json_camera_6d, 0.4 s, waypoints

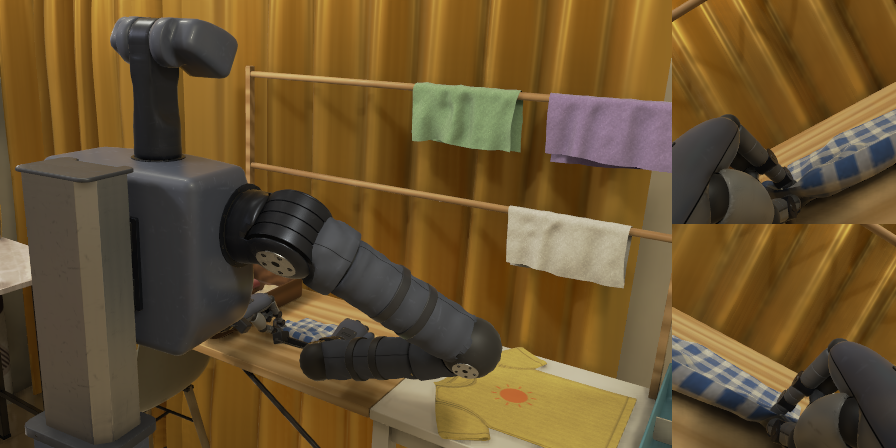R 32 272 1417, 15 55 82, 45 -78 44, 0, tips 14 38 124, 17 52 126, 7 45 63, -10 43 56, -22 42 51. L -130 239 1518, 49 63 61, -45 78 -44, 0, tips 13 -38 124, 18 -52 126, 7 -45 63, -10 -43 56, -22 -41 51. Base. Camera 680, 4 -96 -28
{"right": {"position": [0.032, 0.272, 1.417], "rotation": [-0.881, -0.304, 0.363, 0.451, -0.775, 0.442], "gripper": 0.000, "thumb": [0.014, 0.038, 0.124], "index": [0.017, 0.052, 0.126], "middle": [0.007, 0.045, 0.063], "ring": [-0.010, 0.043, 0.056], "little": [-0.022, 0.042, 0.051]}, "left": {"position": [-0.130, 0.239, 1.518], "rotation": [0.747, 0.055, -0.663, -0.449, 0.777, -0.441], "gripper": 0.000, "thumb": [0.013, -0.038, 0.124], "index": [0.018, -0.052, 0.126], "middle": [0.007, -0.045, 0.063], "ring": [-0.010, -0.043, 0.056], "little": [-0.022, -0.041, 0.051]}, "base": [0.000, 0.000, 0.000]}

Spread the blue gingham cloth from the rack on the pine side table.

{"right": {"position": [0.029, 0.276, 1.414], "rotation": [-0.881, -0.306, 0.361, 0.450, -0.778, 0.438], "gripper": 0.000, "thumb": [0.016, 0.052, 0.119], "index": [0.019, 0.038, 0.120], "middle": [0.007, 0.045, 0.063], "ring": [-0.010, 0.043, 0.056], "little": [-0.021, 0.041, 0.051]}, "left": {"position": [-0.132, 0.243, 1.515], "rotation": [0.746, 0.057, -0.663, -0.450, 0.777, -0.440], "gripper": 0.000, "thumb": [0.016, -0.050, 0.120], "index": [0.019, -0.038, 0.120], "middle": [0.007, -0.045, 0.063], "ring": [-0.010, -0.043, 0.057], "little": [-0.022, -0.041, 0.051]}, "base": [0.000, 0.000, 0.000]}
